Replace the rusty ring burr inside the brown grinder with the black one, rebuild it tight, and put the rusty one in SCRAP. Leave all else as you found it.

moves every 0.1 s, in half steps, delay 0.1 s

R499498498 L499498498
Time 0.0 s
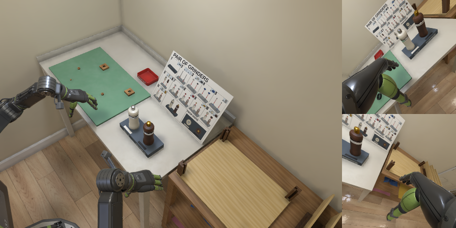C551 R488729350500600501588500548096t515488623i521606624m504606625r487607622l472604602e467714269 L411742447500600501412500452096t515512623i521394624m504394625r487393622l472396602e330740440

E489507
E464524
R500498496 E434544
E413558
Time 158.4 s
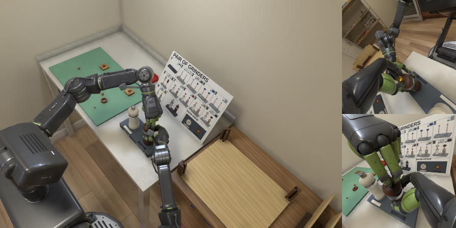C551 R491753427440561552565500576041t516517624i524573626m506573625r490543556l478542551e514754314 L489735428500600500467500594012t515467624i524439626m506441624r490457556l478458551e413705445

hold
L500498497t500485495m500504499
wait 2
L499498499501496501500t500490497i499507498m500503499
L500498500500488500500t500498500i500502500m500501500
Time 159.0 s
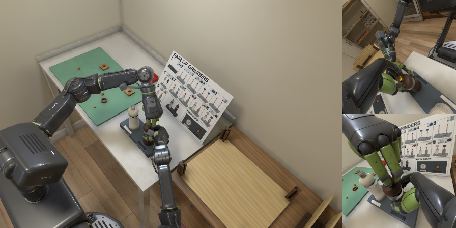C551 R491753427440561552565500576041t516517624i524573626m506573625r490543556l478542551e514754314 L489735428500600500466500594012t515467624i524439626m506441625r490457556l478458551e413705444

L500498500500470500500t500502500i500498500m500499500e474498511
L499498499501450499500t500503500i500496500m500496500
Rt501531492i498485496 L496500499501424499500t501506500i500493500m500493500r500501501l500500501
L496498499501402499500t501507500m500493500r500502504l500502504e422480523
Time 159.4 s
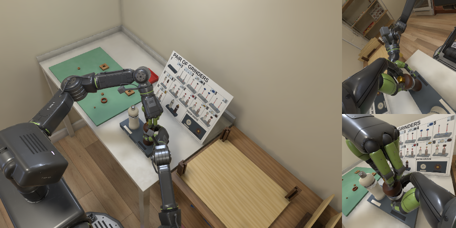C551 R491753427440561552565500576041t516517624i524573626m506573625r490543556l478542551e514754314 L489735429500600501442499581019t514470624i524436626m506438625r490457556l478458551e404704448

L496496499499398499500t501504500l500501503e428460514
L497496497500404497500r500501506l500501504
L497498497501408499500l500500503
L499496496499410499500i500501500r500500504l500500503
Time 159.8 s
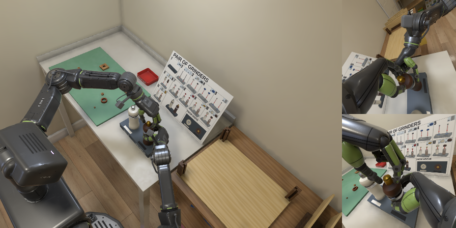C551 R491753428440561552565500576041t515517624i524573625m506573624r490543556l478542551e514754314 L488735429500600501402499522029t515475625i524431626m506432625r490459562l478460555e392696450

L499496496499410499500r500500502l501500502e510456487
Rt503532492m499484494 L500498494500408500500r500500502e526444481
L500496494500404500500l501500501
L500496494501398499500r500501501
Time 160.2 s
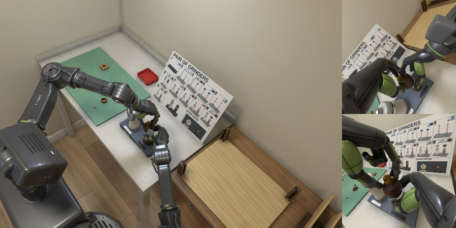C551 R491753428440561552565500576041t515517624i524573625m506573624r490543556l478542551e514754314 L488735428500600500410500457028t515475625i524432626m506432625r490459565l478460558e396686446

L499498496503392500500l500501501e581458458
L500498497501388501500
L501496496500388500500
L501498496500388500500l501501501e593484441
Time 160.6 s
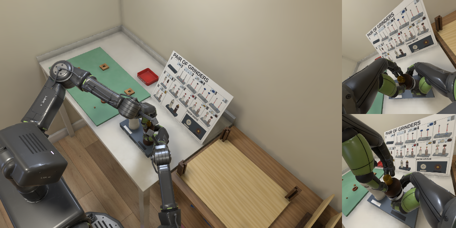C551 R491753427440561552565500576041t516517625i524573625m506573624r490543556l478542551e514754314 L488735428500600500467500406028t515475625i524432626m506432625r490460566l478460559e414679437

L500498494501388501500e586478431
L500496494500388500500e579480427
L500496497500390500500e571488429
L500496497500404500500e558504445
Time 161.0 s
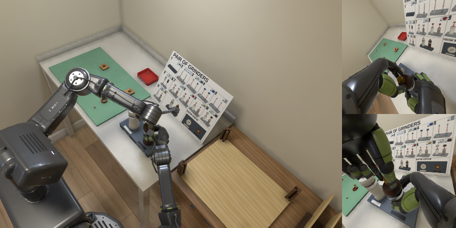C551 R491753427440561552565500576041t516517625i524573625m506573624r490543556l478542551e514754314 L489735427500600500547500412028t515475625i524432626m506432625r490460566l479461560e430675423

L500496497500426500500
L499500499500452500500e527518479
L497500500500470500500
L499496499501486499500
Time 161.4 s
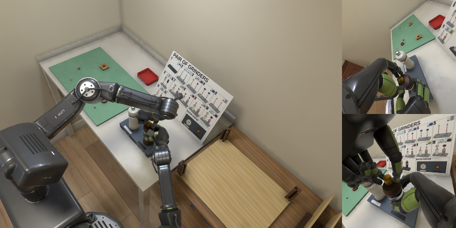C551 R491753427440561552565500576041t516517625i524573625m506573624r490543556l478542551e514754314 L489735427500600500583500444028t515475625i524432626m506432625r490460566l479461560e436678417

hold
L499498499
hold
hold
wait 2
